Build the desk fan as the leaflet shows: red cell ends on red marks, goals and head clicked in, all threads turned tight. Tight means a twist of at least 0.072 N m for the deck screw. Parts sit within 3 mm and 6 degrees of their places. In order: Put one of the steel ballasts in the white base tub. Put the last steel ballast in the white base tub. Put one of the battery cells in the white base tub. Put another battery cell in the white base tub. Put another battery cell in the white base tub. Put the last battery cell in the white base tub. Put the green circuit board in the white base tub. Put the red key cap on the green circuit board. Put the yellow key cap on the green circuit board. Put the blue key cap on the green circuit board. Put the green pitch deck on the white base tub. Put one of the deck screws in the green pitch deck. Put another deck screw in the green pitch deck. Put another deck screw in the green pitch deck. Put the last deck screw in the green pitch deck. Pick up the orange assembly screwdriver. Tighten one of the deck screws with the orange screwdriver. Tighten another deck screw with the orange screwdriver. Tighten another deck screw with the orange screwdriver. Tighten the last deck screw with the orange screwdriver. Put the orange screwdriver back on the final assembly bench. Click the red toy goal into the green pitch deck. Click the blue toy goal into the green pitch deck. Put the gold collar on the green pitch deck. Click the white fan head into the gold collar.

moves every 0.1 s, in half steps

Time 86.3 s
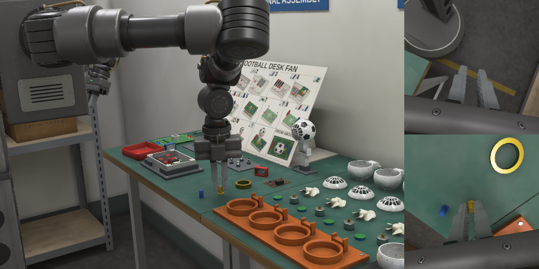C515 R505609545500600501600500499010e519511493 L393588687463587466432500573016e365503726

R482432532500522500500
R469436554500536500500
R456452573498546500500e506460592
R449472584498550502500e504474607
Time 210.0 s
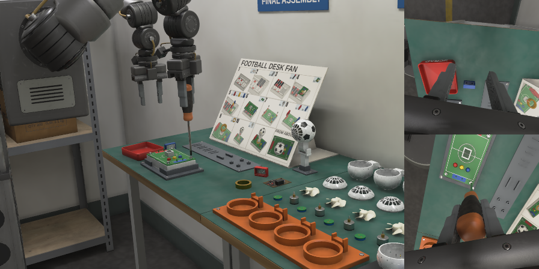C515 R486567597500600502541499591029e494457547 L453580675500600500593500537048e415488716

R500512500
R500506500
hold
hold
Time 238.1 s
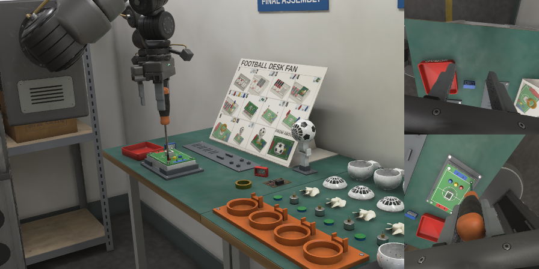C515 R471567587501600499485499401029e496459546 L453580675500600500593500537048e415488716

R500500500500374498500
R500500500500374500500e496494501
R500500500500374500500
R500498500500374500500
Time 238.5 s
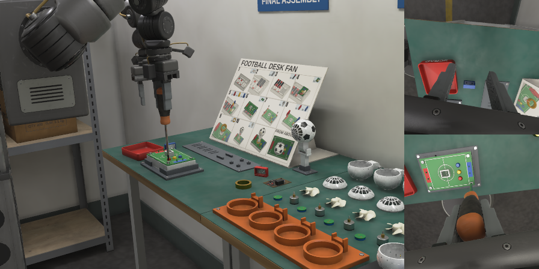C515 R471567588501600500567500426029e495458546 L453580675500600500593500537048e415488716

R498500500500374500500e496496499
R500500500500376500500
R500500500500376498500
R500498500500376500500e498498498
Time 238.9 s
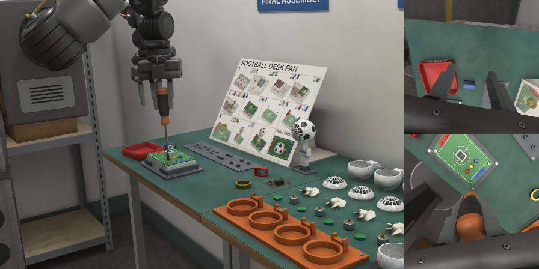C515 R471567588501600501600499503029e495458545 L453580675500600500593500537048e415488716

R500498500500374500500
R500498500500374500500
R498500498500374500500e500500500
R500500498500376500500
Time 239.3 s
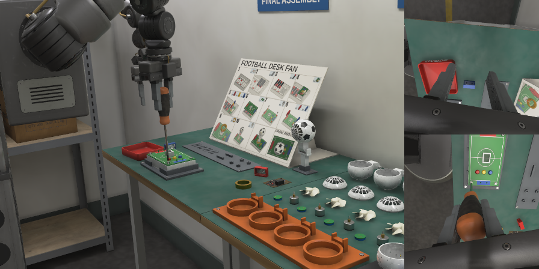C515 R470567587500600501562499578029e495457545 L453580675500600500593500537048e415488716

R500502500500384500500
R500508500500424500500
R500514500500468500500
R500512498
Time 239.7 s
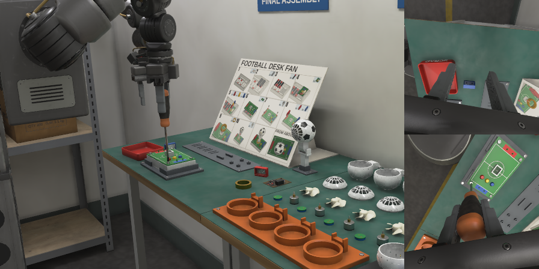C515 R471568588499600501522499598029e496459546 L453580675500600500593500537048e415488716

hold
R500504500500500500500
R500504500
hold
R500504500500526500500e496498503
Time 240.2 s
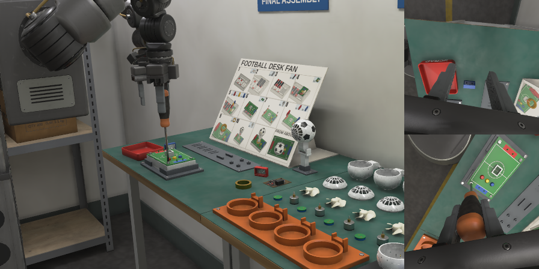C515 R471568588499600501522499598029e496459546 L453580675500600500593500537048e415488716

R500506500500572500500
R500506500500610500500
R500506500500624500500e499504504
R500506500500628500500
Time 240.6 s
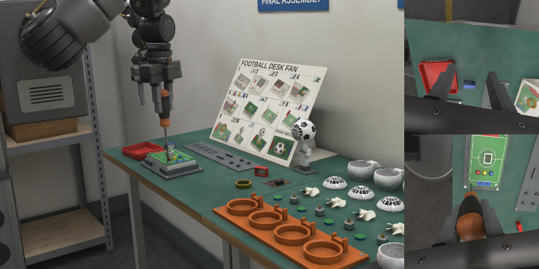C515 R471568588500600501575499566029e496459546 L453580675500600500593500537048e415488716

R500506500502626500500
R500506500502626500500e501504504
R502506500502628500500
R502506500500628500500
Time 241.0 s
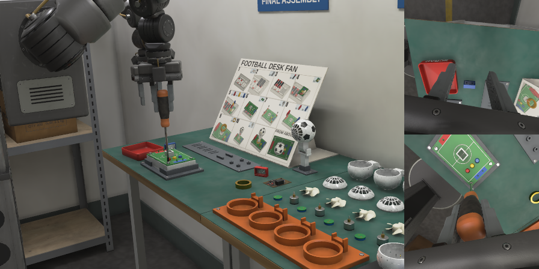C515 R471568587501600501599499486029e496459546 L453580675500600500593500537048e415488716

R500506500500628500500e501504506
R500506500500628500500
R500506500502628500500
R500506500502626500500e501506504
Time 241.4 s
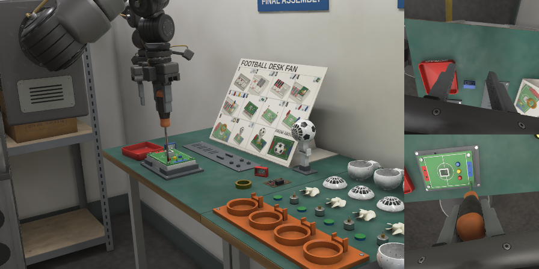C515 R471568587501600500553499415029e496459547 L453580675500600500593500537048e415488716

R500506500502626500500
R500506500500626500500
R502506500500628500500e504508502
R502506500500628500500
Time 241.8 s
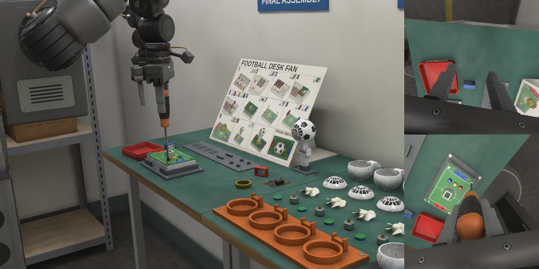C515 R470568587500600499469499405029e497460547 L453580675500600500593500537048e415488716

R502506500500628500500
R500506500500626498500e506508501
R500506500500628500500
R502506500500628500500e504506501
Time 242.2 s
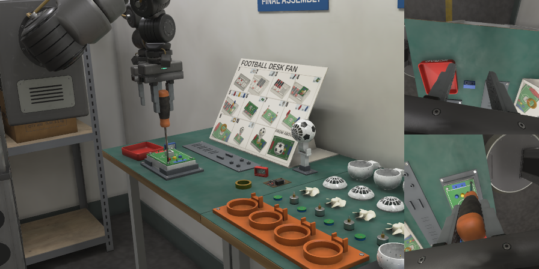C515 R470568587500600499408499462029e497461546 L453580675500600500593500537048e415488716

R502506500500628500500
R502500500500602500500
R500492498500556498500
R500488498500492500500
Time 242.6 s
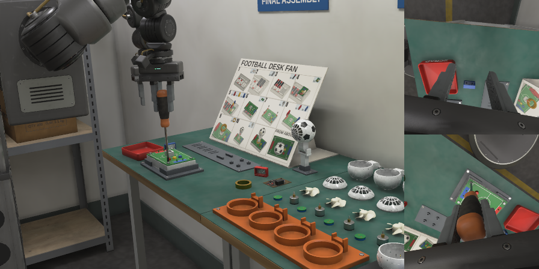C515 R470568587499600499404499527029e498462545 L453580675500600500593500537048e415488717

R500490500500432498500e490486499
R500496500500392500500e490490503
R500498500500376500500
R500498500500376500500
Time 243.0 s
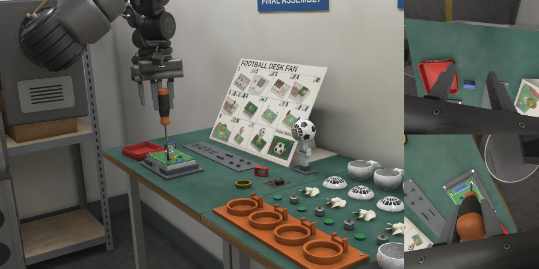C515 R470567587500600499406499466029e497460545 L453580675500600500593500537048e415488716

R500500500500376500500e493494505
R500500500500374498500
R500500500500374498500
R500500500500374500500e496496501
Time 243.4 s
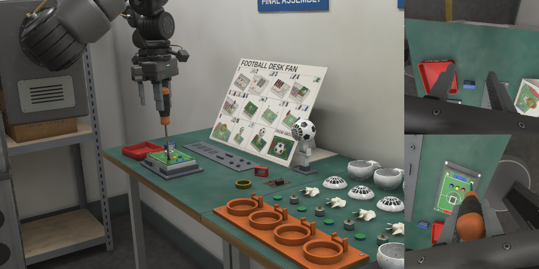C515 R471567587501600499465500406029e496459546 L453580675500600500593500537048e415488716

R500500500500376500500
R500500500500376500500
R500500500500374500500e496496499
R500498500500374500500
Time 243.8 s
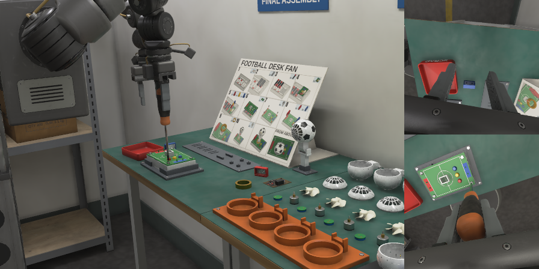C515 R471567587501600500549499413029e495458546 L453580675500600500593500537048e415488716

R500498500500376500500
R498498500500376500500e498498498
R500500498500374500500
R500500500500374498500
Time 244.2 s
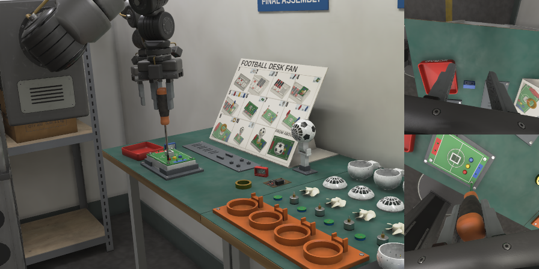C515 R471567587501600501598499481029e495458545 L453580675500600500593500537048e415488716

R500500500500374500500e498498500
R500500500500374500500
R500498500500376500500
R500500498500376500500e498498498
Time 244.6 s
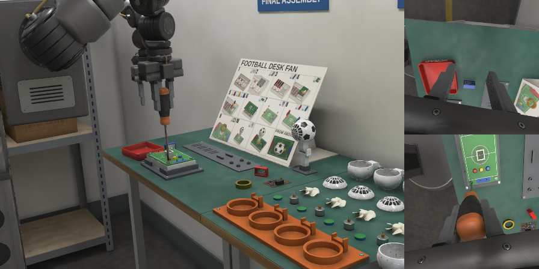C515 R471567588500600501577499563029e495458545 L453580675500600500593500537048e415488716

R500500498500376500500
R500504500500400500500
R498512502500446500500
R500514500500510500500
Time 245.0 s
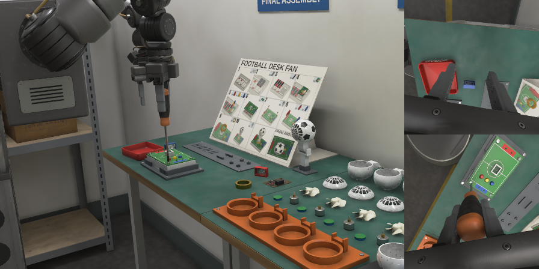C515 R471568588499600501523499597029e496458545 L453580675500600500593500537048e415488716

R500508500500570500500e501504506
R500506500500610500500e499502504
R500506500500626500500
R500506500502626500500
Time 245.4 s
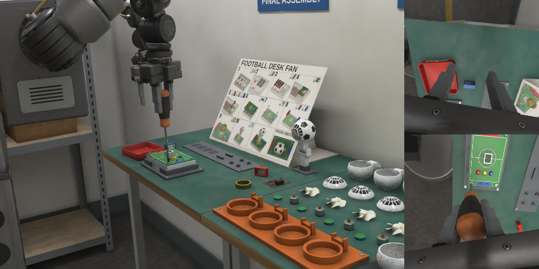C515 R471569588500600501575499566029e496459546 L453580675500600500593500537048e415488716

R500506500502628500500e501504504
R502506500502626500500
R500506500500628500500
R500506500500626500500e501504506
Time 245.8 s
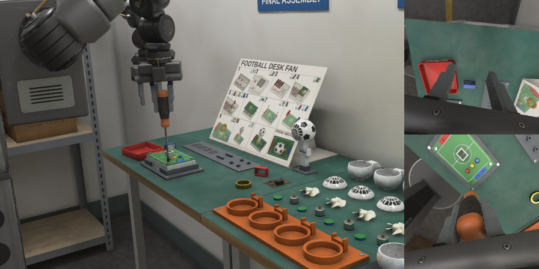C515 R471569587501600501599499485029e496459546 L453580675500600500593500537048e415488716

R500506500500628500500
R500506500502628500500
R500506500502626500500e502506502
R502506500502626500500
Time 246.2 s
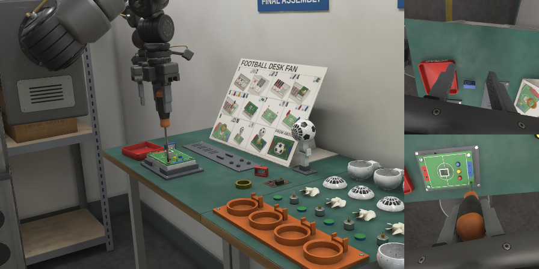C515 R470569587501600500553499415029e496459547 L453580675500600500593500537048e415488716

R502506500500628500500
R500506500500628500500e504506502
R500506500500628500500
R500506500500628500500
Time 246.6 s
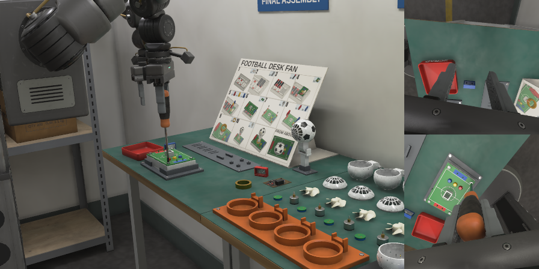C515 R470569587500600499469499405029e496460547 L453580675500600500593500537048e415488716

R500506500500628500500e506508501
R500506500500628500500
R500506500500628500500
R500506500500628500500e506508499
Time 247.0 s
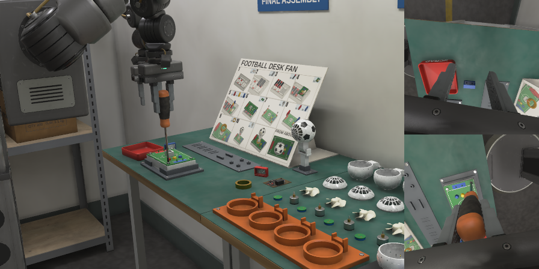C515 R470569587500600499407499463029e497461546 L453580675500600500593500537048e415488716

R502506500502626500500
R502506498502602500500
R502506500500556500500
hold
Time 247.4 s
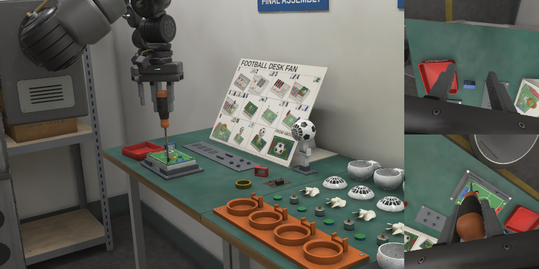C515 R470569587499600500403499525029e499462545 L453580675500600500593500537048e415488716

hold
hold
R500496498
R500488498502496500500
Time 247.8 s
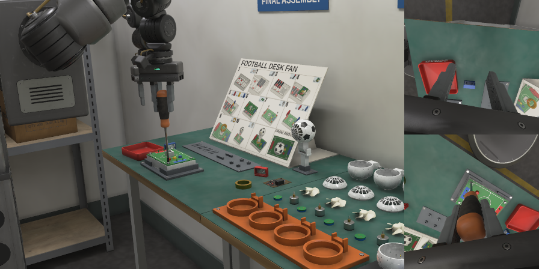C515 R470569587499600499404499528029e498462546 L453580675500600500593500537048e415488716

R500488500500454500500e490484497
R500494500500406498500e489486505
R500498500500380498500
R500498500500376500500e494494503
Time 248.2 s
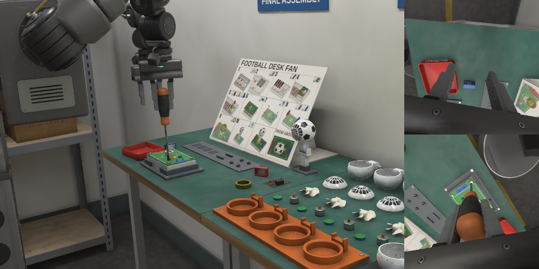C515 R470567587500600499403500477029e497460545 L453580675500600500593500537048e415488716

R500500500500376500500
R502500498500374500500
R500500498500374498500e496496503
R500500500500374498500
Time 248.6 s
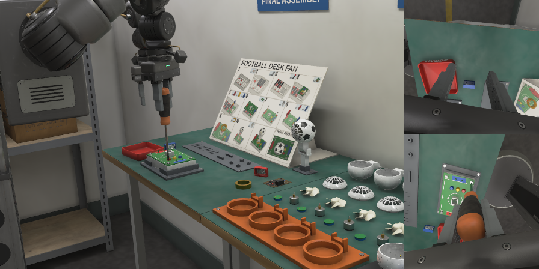C515 R471567587500600499455500411029e496459546 L453580675500600500593500537048e415488716

R500500500500374498500e492492503
R500500500500374500500
R500498500500376500500
R500498500500376500500e498496500
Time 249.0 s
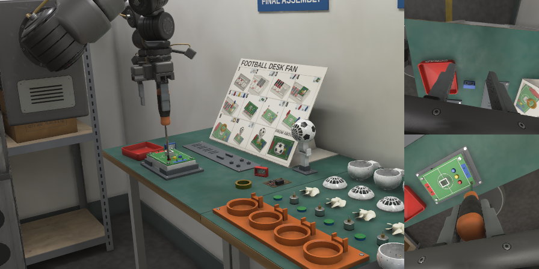C515 R471567587501600500539500408029e496459546 L453580675500600500593500537048e415488716

R500500500500376500500
R498500500500374498500
R498500500500374498500e496498499
R500500500500374500500
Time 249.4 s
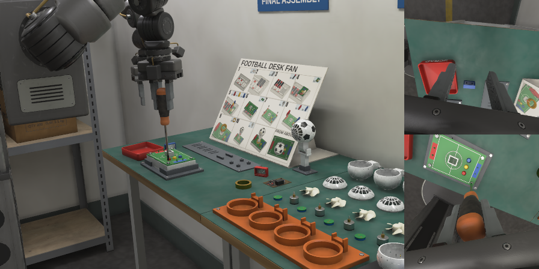C515 R471567587501600501596499470029e495458546 L453580675500600500593500537048e415488716

R500498500498374500500
R500498500500374500500e498496498
R500500500500376500500
R500500500500374500500
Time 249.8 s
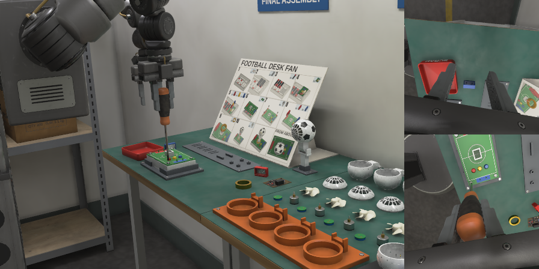C515 R471567588500600501584499554029e495457545 L453580675500600500593500537048e415488716

R500500500500374500500e498498500
R500500498500384500500
R500508498500424500500
R498514500500474500500
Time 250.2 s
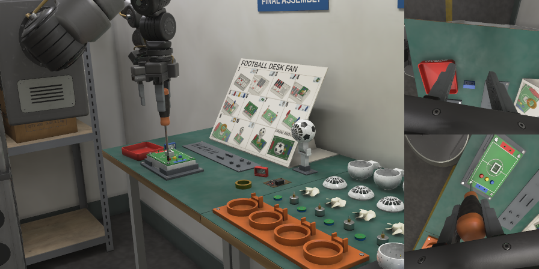C515 R471568587499600501525499597029e496458545 L453580675500600500593500537048e415488716

R500512500500542500500
R500506500500592500500
R500506500500620500500e499504504
R500506500500626500500
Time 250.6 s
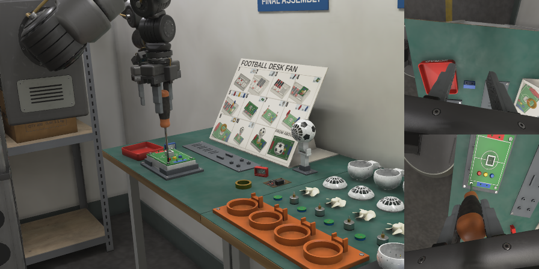C515 R471569587500600501567499574029e496459546 L453580675500600500593500537048e415488716

R500506500500628500500
R500506500502626500500e501504504
R500506500502628500500
R500506500502628500500
